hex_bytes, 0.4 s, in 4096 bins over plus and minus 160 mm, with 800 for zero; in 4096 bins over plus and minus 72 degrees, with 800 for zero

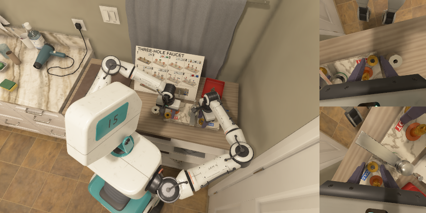R 244 1067 515, 0 100 0, -22 0 98, 57. L 38 1067 559, 0 100 0, -95 0 30, 56. Base. Camera 1115, -1 86 50, 100 1 0

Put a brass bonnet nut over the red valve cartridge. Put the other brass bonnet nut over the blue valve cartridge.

8037FD8088058017FEDEE7F97FD7FE800800800E0D800800800
